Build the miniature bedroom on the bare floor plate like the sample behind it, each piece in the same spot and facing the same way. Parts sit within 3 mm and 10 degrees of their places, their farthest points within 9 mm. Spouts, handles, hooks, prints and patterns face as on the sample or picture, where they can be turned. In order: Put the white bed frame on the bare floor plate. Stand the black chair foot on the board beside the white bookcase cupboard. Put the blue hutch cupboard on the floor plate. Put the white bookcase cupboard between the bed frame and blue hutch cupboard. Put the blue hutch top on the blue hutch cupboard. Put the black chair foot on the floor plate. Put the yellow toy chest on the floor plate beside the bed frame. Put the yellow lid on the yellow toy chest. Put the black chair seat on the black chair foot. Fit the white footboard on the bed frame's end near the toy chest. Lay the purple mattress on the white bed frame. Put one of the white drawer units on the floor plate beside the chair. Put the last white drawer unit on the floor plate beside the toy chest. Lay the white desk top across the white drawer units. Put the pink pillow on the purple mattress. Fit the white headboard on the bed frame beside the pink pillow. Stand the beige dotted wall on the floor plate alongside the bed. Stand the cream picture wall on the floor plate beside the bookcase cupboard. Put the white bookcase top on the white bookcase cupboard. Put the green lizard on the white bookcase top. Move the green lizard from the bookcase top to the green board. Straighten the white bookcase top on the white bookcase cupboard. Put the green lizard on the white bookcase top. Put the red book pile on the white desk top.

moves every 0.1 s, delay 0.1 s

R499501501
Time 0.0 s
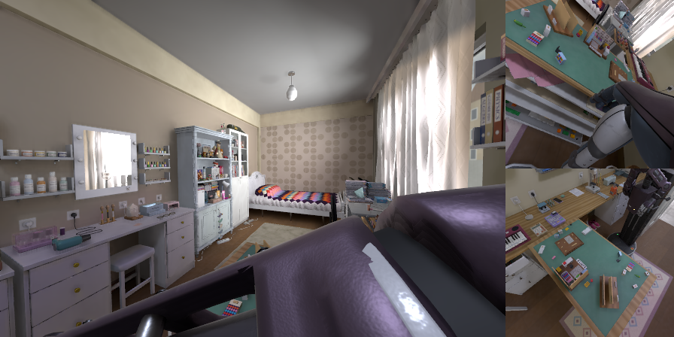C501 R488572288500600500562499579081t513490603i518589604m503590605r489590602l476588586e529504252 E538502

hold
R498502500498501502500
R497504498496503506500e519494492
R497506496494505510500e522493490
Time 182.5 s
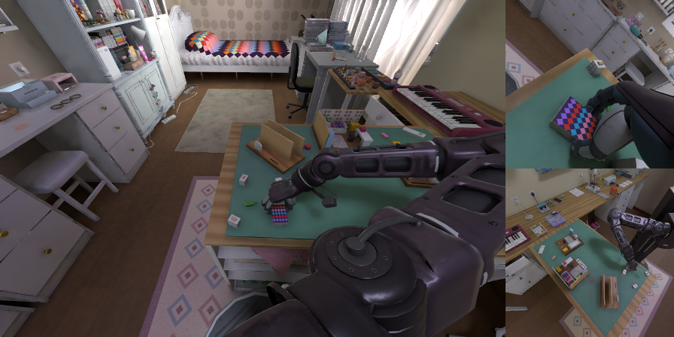C545 R522610317500600500400500496039t513513604i520565605m506565605r492533553l482533548e600542294 E462546

R499488499r500500498
R498494499m500493498r500500498l500500498
hold
Rr500500498l500500498
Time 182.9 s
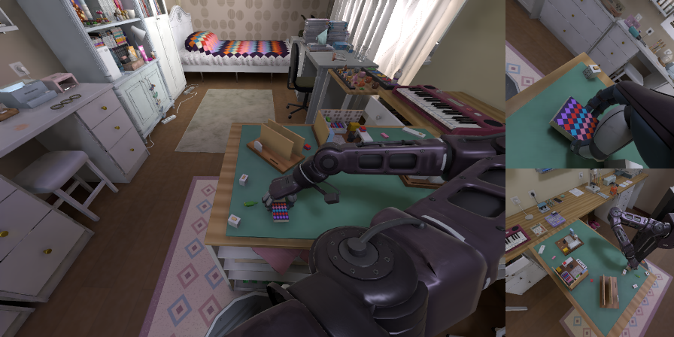C545 R522606317500600500400500497038t513513604i520564605m505564605r492533551l483533546e600541292 E462546

hold
R501495500500503500500
R505485501500507500500r500501498l500501499
R511479503500512500500
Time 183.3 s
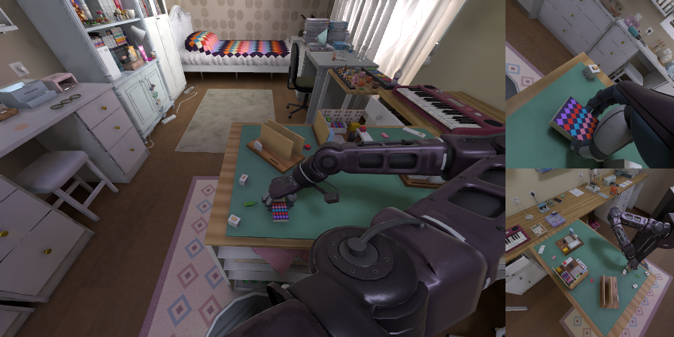C545 R522605317500600500400500498038t513513605i520564605m505564605r492533549l482533544e600541291 E462546

R516480505500515500500
R519484507500517500500
R522489508500518500500e507491468
R524493509500518500500e505493470
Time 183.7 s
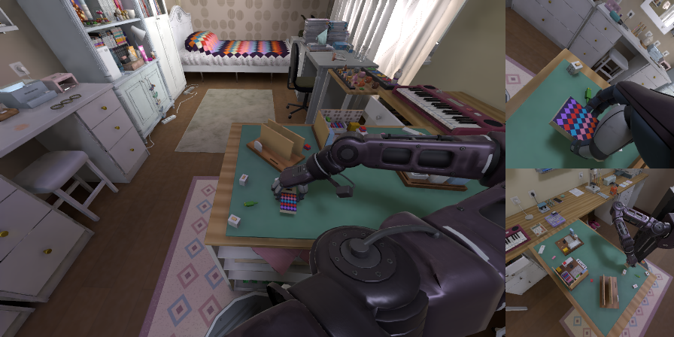C545 R529596320500600500402500519038t513513605i520564605m505564605r492534548l482534543e603535280 E462546

R524495509500518499500t500515498r499501499l500501499e504491472
R524497509501519499500
R524498508501519500500
R524499509500519500500
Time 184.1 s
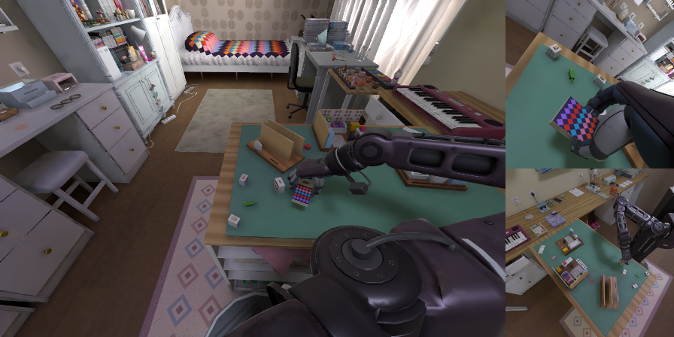C545 R540593323500600500411500545038t513513605i520564605m505564605r491535547l482535543e605531269 E462546

R524500509500519499500
R524501509500519499500
R524500509500518500500
R524500509500518500500
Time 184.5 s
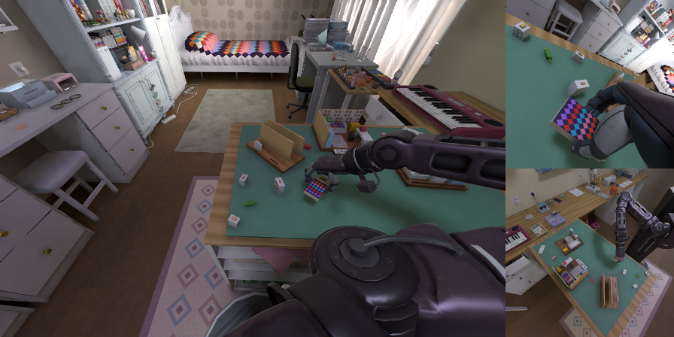C545 R552592328500600501429499571038t512513605i520564605m505564605r491535547l482535543e603526260 E462546

R524501509500519499500
R524501509500519499500
R524500508500519499500
R524500508501519499500e496491495
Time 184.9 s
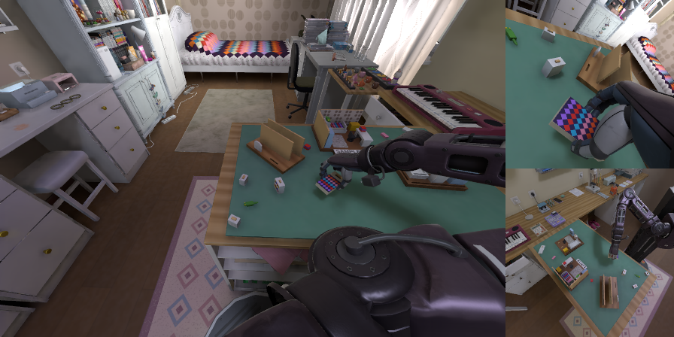C545 R562592331500600500448500586038t512513605i520564605m505564605r491535547l482535543e602521258 E462546

R524501509501519499500e497494497
R525501509500519500500
R524500509500519500500
R524500509500519499500
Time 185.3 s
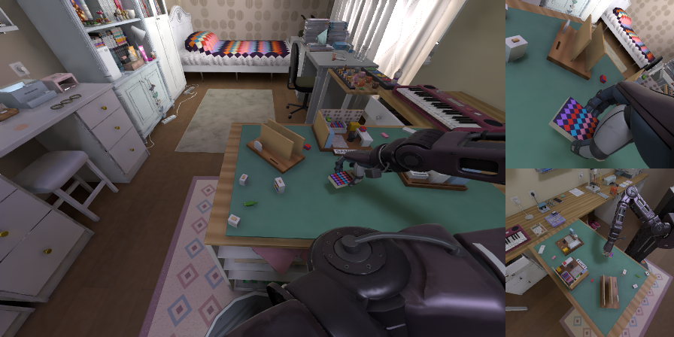C545 R573592334500600501474499597038t512513605i520564605m505564605r491535547l482535543e600518257 E462546

R524501509500519499500
R524501509500519500500
R524500509500519500500
R524500509500519499500
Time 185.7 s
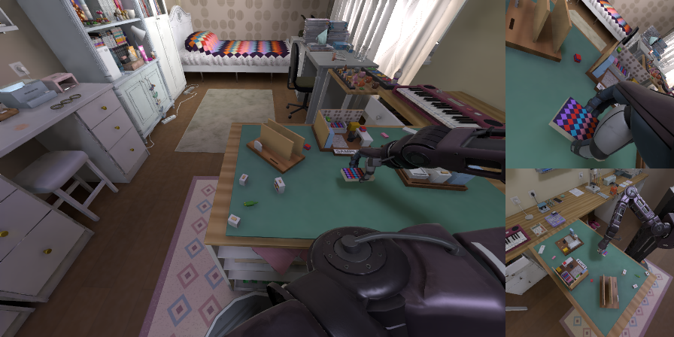C545 R585592339500600500506500600038t512513605i520564605m505564605r491535547l482535543e601519257 E462546

R523500509500518499500
R523501509500519499500e503506505
R524501508500519499500
R524500508500518499500
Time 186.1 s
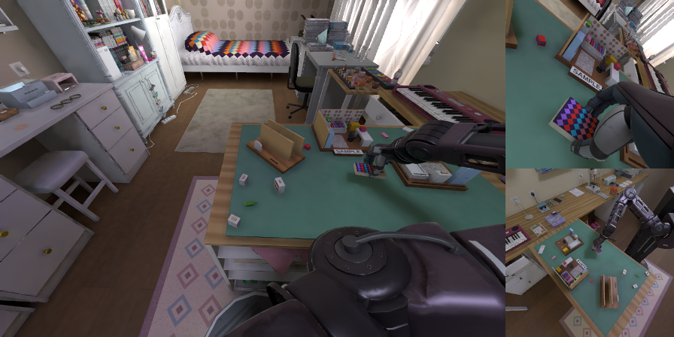C545 R596591342501600500533500594038t512513605i520564605m505564605r491535547l482535543e602522260 E462546

R524500509500518499500
R524500509501519499500t502515498r500501500
R524500509501519499500
R524500509500519499500
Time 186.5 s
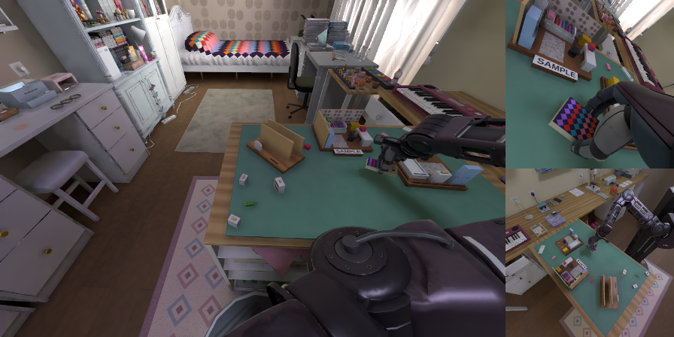C545 R606591346501600500555499584038t512513605i520564605m505564605r491535547l482535543e602522263 E462546

R524500509500519500500
R524500509500518500500
R524500509500518499500
R523500509500519499500
